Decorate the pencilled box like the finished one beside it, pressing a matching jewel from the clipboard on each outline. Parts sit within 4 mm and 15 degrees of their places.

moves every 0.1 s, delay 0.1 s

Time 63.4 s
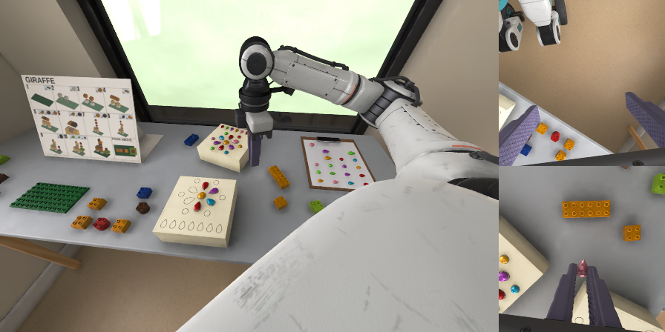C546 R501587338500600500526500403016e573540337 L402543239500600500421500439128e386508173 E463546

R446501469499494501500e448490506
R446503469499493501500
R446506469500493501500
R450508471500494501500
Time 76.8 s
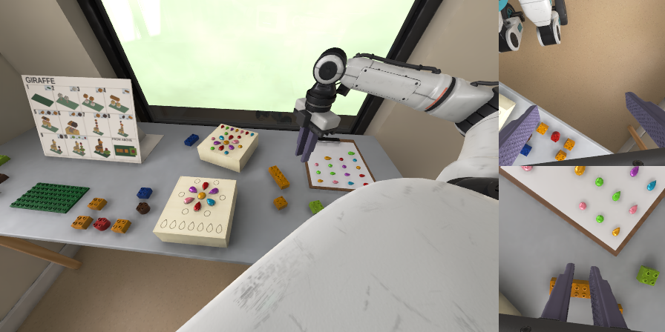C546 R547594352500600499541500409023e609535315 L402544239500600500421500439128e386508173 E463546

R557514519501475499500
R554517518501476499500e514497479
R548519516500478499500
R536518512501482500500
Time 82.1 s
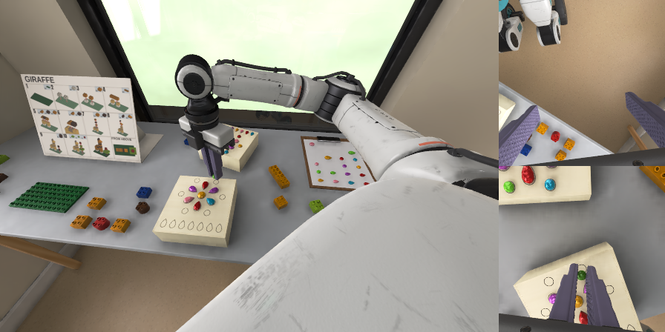C546 R476592330500600500582500443013e549539340 L402543239500600500421500439128e386507173 E463546

R500513501
R500514500
R500510500
R500507500
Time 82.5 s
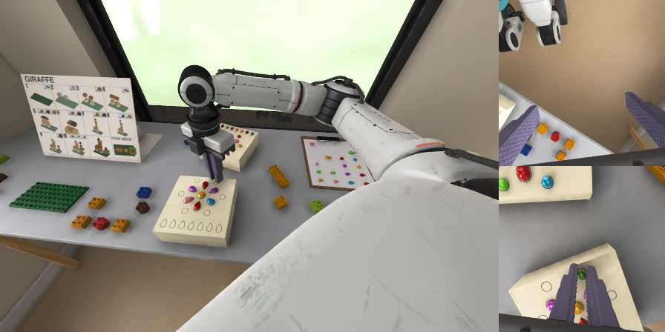C546 R476597330500600500582500443013e549541340 L402543239500600500421500439128e386507173 E463546

R500506500
hold
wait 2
R500502500500500500510
R500502500500500500507
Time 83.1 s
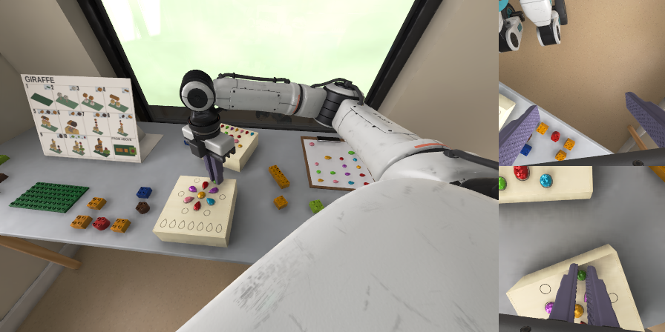C546 R476598330500600500582500443013e550542340 L402543239500600500421500439128e386507173 E463546

hold
hold
R500497500
R500491500
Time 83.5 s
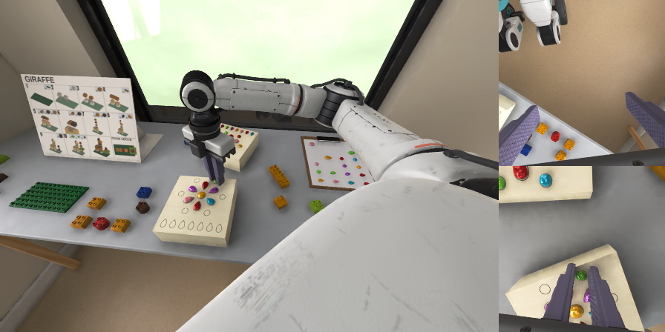C546 R476599330500600500582500443020e550542340 L402543239500600500421500439128e386507173 E463546

R507482502
R519474507
R534475513500502500500
R547483517500506500503e545489496
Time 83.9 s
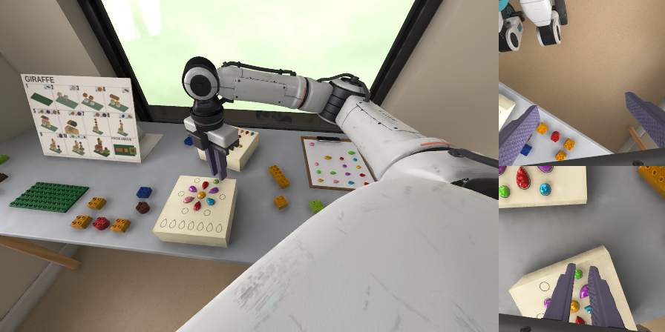C546 R480592332500600500582500443020e553540340 L402543239500600500421500439128e386507173 E463546

R555493519500511499500
R558498520500515500500
R558502520499519500500
R557505520500521499500
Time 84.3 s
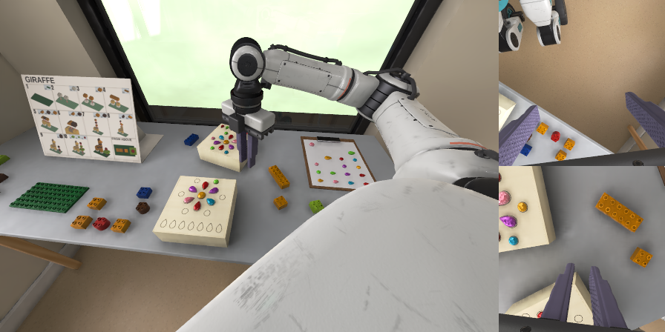C546 R502587340499600500572501431023e576537336 L402543239500600500421500439128e386507173 E463546

R557507520500521499500
R557508521500522499500
R557511520500522499500
R556513520500521499500
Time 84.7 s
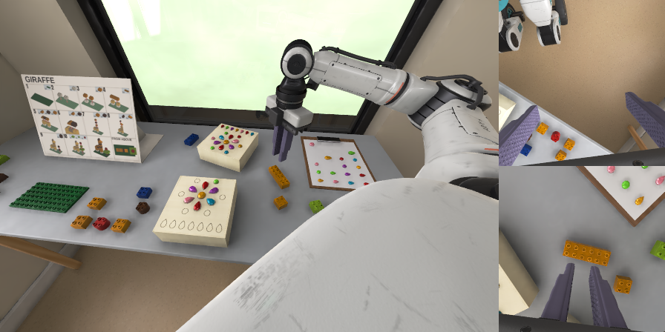C546 R527590349499600500546500411023e597537325 L402543239500600500421500439128e386507173 E463546

R556514520500521500500
R555516520500522500500
R552519518500521500500
R545521516500519499500
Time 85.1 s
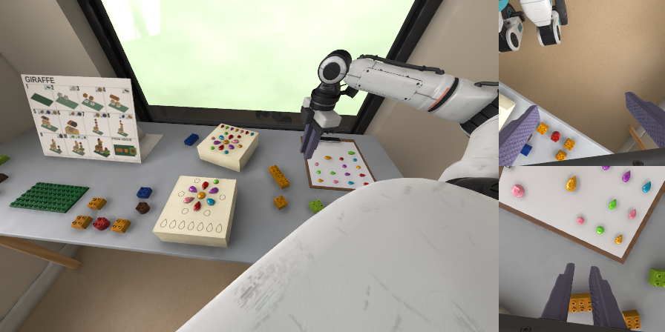C546 R552596358499600500515500401023e611534312 L402543239500600500421500439128e386507173 E463546

R533520512500515499500
R518517507501510500500
R508511503501506500500
hold
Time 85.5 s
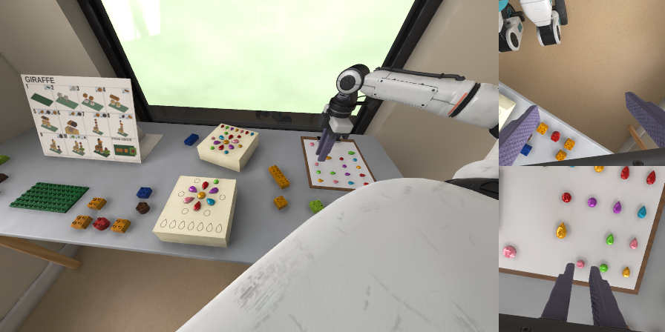C546 R566605363499600500492500400023e616532306 L402543239500600500421500439128e386507173 E463546

R500501500
hold
R500500500
R500504500
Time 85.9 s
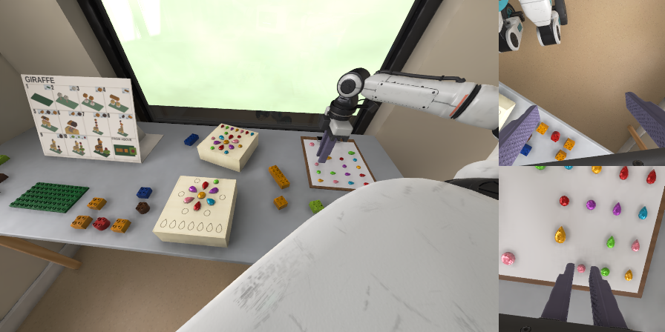C546 R567606363500600500490500401023e616532306 L402543239500600500421500439128e386507173 E463546

R500513500
R500518500
R500516500
R500510501
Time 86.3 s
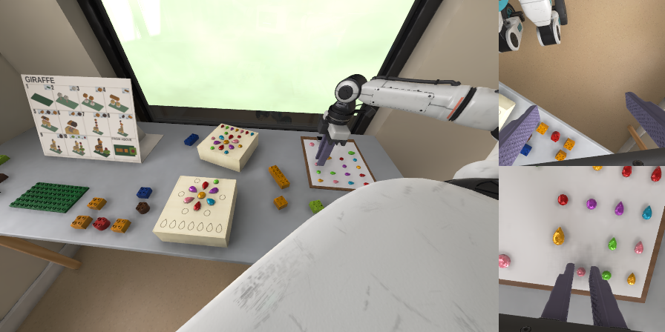C546 R567611363500600500490500400023e616532307 L402543239500600500421500439128e386507173 E463546

R500505500
hold
hold
R500500500500500500477
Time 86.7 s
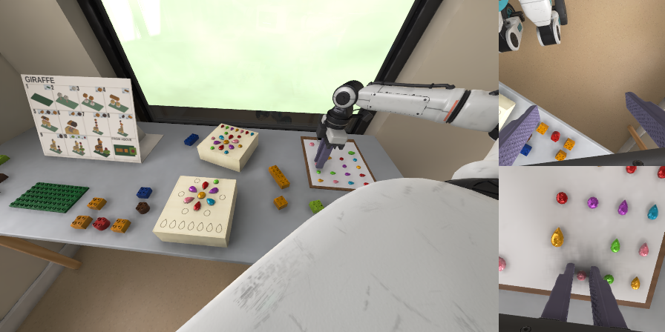C546 R567614363500600500490500400023e615533307 L402543239500600500421500439128e386507173 E463546

hold
hold
hold
hold
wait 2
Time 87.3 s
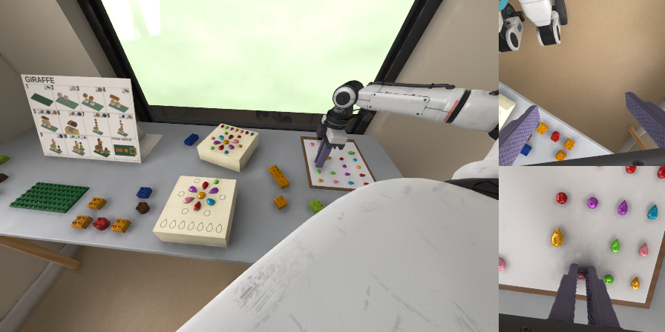C546 R567614363500600500490500400013e615533307 L402543239500600500421500439128e386507173 E463546

hold
R500493500
R498484499
R491473495
R481465490
